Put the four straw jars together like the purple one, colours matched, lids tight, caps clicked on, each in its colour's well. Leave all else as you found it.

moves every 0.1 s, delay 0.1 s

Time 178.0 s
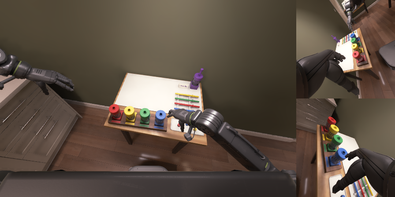C555 R535635306498600500441499581081t512491604i520588605m505588605r492533556l482533550e605608239 L402598326499600500404499473081t513510603i518411604m503410605r489410602l476412586e373544250 E500555

hold
hold
hold
hold
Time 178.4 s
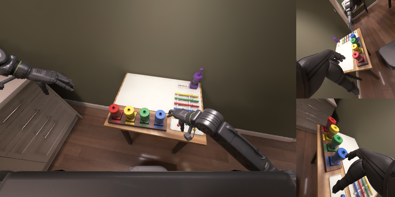C555 R535635306498600500441499581081t512491604i520588605m505588605r492533556l482533550e604608239 L402598327499600500404500473081t513510603i518411604m503410605r489410602l476412586e373544250 E500555

hold
R513506509t500504501i500495501m500496500
R524514521500502500500t500509501i500490501m500490500
R538522534500508500500t500512501i500488500m500488500
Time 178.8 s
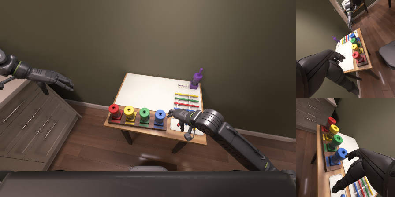C555 R535635307498600500441499581081t512491604i520587605m505588605r492533556l482533550e605608240 L402598327499600500404500473081t513510603i518411604m503410605r489410602l476412586e373544250 E500555

R546527542500515500500t500512500i500490499m500488500
R552530546500522499500t500510500i500491500m500488500
R554531547501526499500t500510500i500489500m500488500
R554532547501529499500t500511500i500488500m500488500
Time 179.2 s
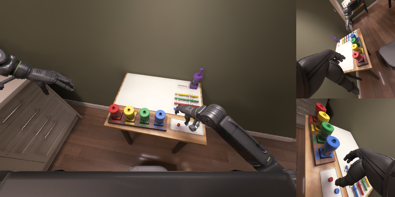C555 R545641317498600500449499586058t512504605i520574605m505575605r492533556l482533550e606606240 L402598327499600500404500473081t513510603i518411604m503410605r489410602l476412586e373544250 E500555

R554532548501530499500t500510500i500489500m500488500
R554532548500529499500t500510500i500494500m500495500
R553532548500528499500t500503500i500495500m500495500
R553531547500527499500t500504500
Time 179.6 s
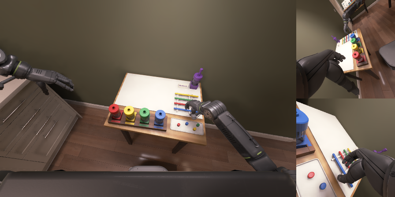C555 R562651332498600500476500597032t512515605i520561606m505560605r492533556l482533550e602609243 L402598327499600500404500473081t513510603i518411604m503410605r489410602l476412586e373544250 E500555

R551530545500526499500t501504499i500497499m500497499
R544526539501523499500t502518495i499491498m500491497r500500498l500500499
R534520530501519499500t500504499i500498499m500498499r500501500l500499500
R521513518t501513496i499494498m500494498r500501498l500500499
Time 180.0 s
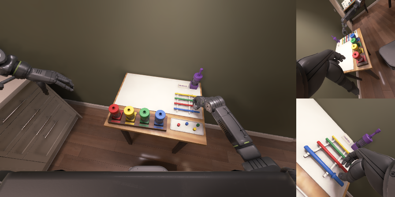C555 R578661347499600499504501600023t513521604i520556605m505557605r492533556l482533550e595613252 L402598326499600500404499473081t513510603i518411604m503410605r489410602l476412586e373544250 E500555

R511506509500507499500t499492502i500504501m500504502r500500501l500500501
hold
hold
Rt500496501
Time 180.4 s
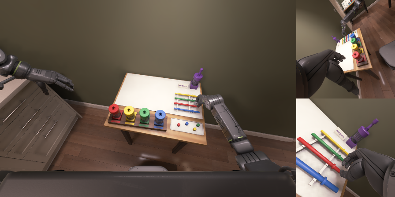C555 R585665353499600500518500598016t513526603i520554605m505555605r492534555l482533550e592613256 L402598326499600500404500473081t513510603i518411604m503410605r489410602l476412586e373544250 E500555

hold
R500501499
R501508500501500499500
R501515500
R501519500
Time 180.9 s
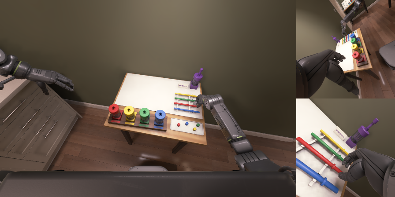C555 R585666353500600500518500598022t513522604i520556605m505556605r492533556l482533550e592614256 L402598326499600500404500473081t513510603i518411604m503410605r489410602l476412586e373544250 E500555

R500518500
R500513500
hold
hold
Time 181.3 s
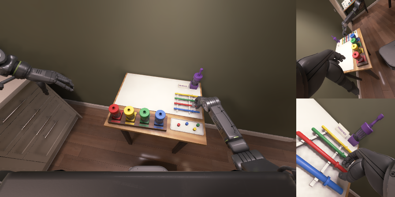C555 R585672354501600500518500598022t513522604i520556605m505556606r492533556l482533550e590615257 L402598326499600500404500473081t513510603i518411604m503410605r489410602l476412586e373544250 E500555

hold
hold
Rt500506500i498494500m498494500
Rt501509500i498492500m498493500
hold
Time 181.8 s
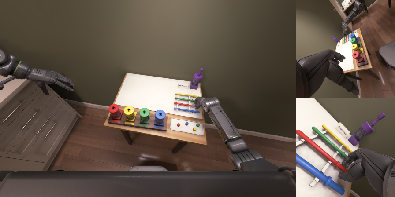C555 R585672354501600500518499598022t513522604i520556605m505556606r492533556l482533550e589615257 L402598326499600500404500473081t513510603i518411604m503410605r489410602l476412586e373544250 E500555

hold
Rt500505500i500496500
Rt500507499i500495499m501497499
Rt500509498i500493499m501496498
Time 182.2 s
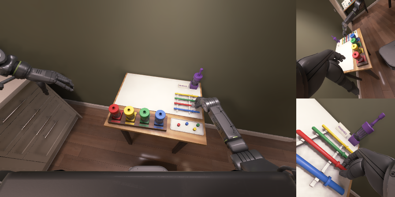C555 R585672354501600500518499598009t513528605i518550606m503550606r492533556l482533550e589615257 L402598326499600500404500473081t513510603i518411604m503410605r489410602l476412586e373544250 E500555

Rt500511497i499492498m501495498
Rt500513496i499491497m501494497
Rt500514494m500494497
hold
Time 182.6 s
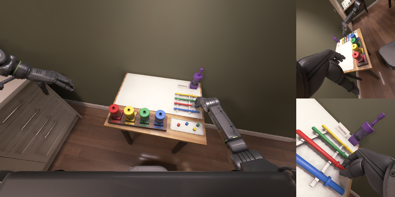C555 R585672354501600500518499598007t513529605i518548606m504549605r492533556l482533550e589615257 L402598326499600500404500473081t513510603i518411604m503410605r489410602l476412586e373544250 E500555

hold
hold
hold
R501487499500498500500
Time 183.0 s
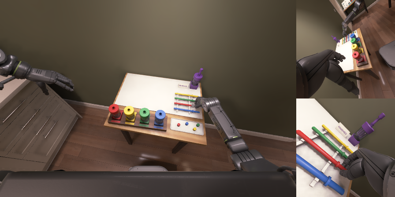C555 R585672354501600500518499598007t513529604i518548606m504549605r492533556l482533550e589615257 L402598326499600500404500473081t513510603i518411604m503410605r489410602l476412586e373544250 E500555

R501473499500495500500
R501454499500488500500
R500440499500481500500
R500430498500476500500
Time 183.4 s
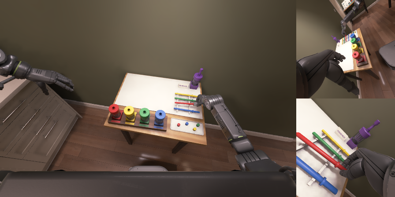C555 R585666354501600500514499599007t513529604i518548606m504549605r492533556l482533550e593613256 L402598326499600500404500473081t513510603i518411604m503410605r489410602l476412586e373544250 E500555

R498426498500473500500
R493425497500472497500
R484427496501471493500
R471432494503472488500
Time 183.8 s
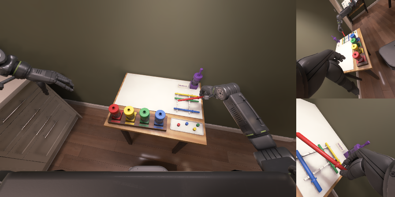C555 R584642354503600501484499599007t512529604i518548606m504549605r492533556l482533550e603604257 L402598326499600500404500473081t513510603i518411604m503410605r489410602l476412586e373544250 E500555

R459439491505473485500
R446449489507474483500e507481519
R437460487508475482500e504481523
R431469486510476482500e500483527
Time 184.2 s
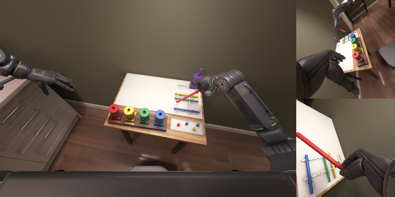C555 R572623352517598510457499590007t512529604i518548606m504549605r492533556l482533550e608598261 L402598326499600500404499473081t513510603i518411604m503410605r489410602l476412586e373544250 E500555

R428476485512476482500e494487530
R427480484514476482500e486495530
R427482484516475482500
R426482484517475482500
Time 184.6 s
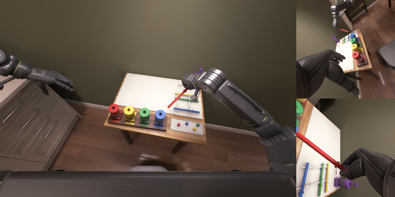C555 R553616348531592525438499578007t512529604i518548606m504549605r492533556l482533550e607593270 L402598326499600500404499473081t513510603i518411604m503410605r489410602l476412586e373544250 E500555

R427482484519475483500
R427482484521476484500
R429483484522476486500
R429483484523477487500
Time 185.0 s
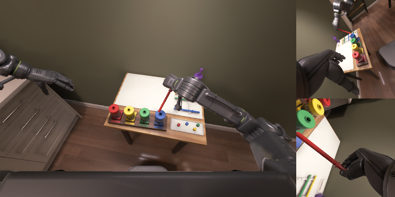C555 R528610344537575554417500556007t512529604i518548606m504549605r492533556l482533550e598596278 L402598326499600500404499473081t513510603i518411604m503410605r489410602l476412586e373544250 E500555

R430483484523478488500
R430483484524480489500e455515515
R430483485524483491500e452514514
R429483485524485492500e449512513
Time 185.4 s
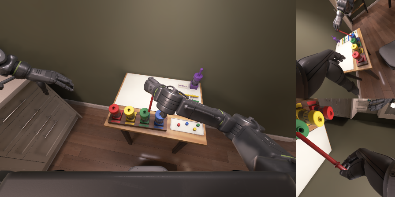C555 R505604341531554578407500536007t512529604i518548606m504549605r492533556l482533550e585601284 L402598326499600500404499473081t513510603i518411604m503410605r489410602l476412586e373544250 E500555

R429483485524487493500e447510512
R430484485523489494500e444514504
R430484486522489495500e443512501
R430483486521489496500e445507502
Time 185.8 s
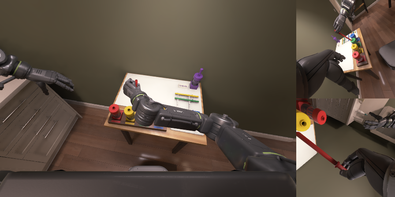C555 R486599337523533591403500525007t512529604i518548606m504549605r492533556l482533550e569605288 L403598326499600500404499473081t513510603i518411604m503410605r489410602l476412586e373544250 E500555

R430485486520489497500e448500504
R432493486519489497500
R436505488517489498500
R452521490513489499500
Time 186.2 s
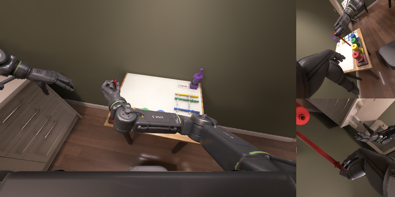C555 R461594333513509599401500513007t512529604i518548606m504549605r492533556l482533550e552606288 L403598326499600500404500473081t513510603i518411604m503410605r489410602l476412586e373544250 E500555

R469531494508491499500
R486529496
R496519498501496500500
R500508499
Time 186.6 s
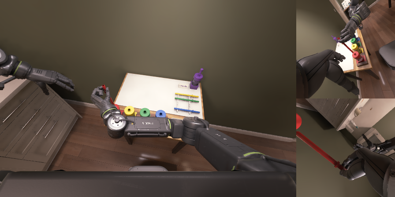C555 R450601331504499600400501504007t512529604i518548606m504549605r492533556l482533550e546608286 L403598326499600500404500473081t513510603i518411604m503410605r489410602l476412586e374544250 E500555

hold
hold
hold
R501501500498500501500
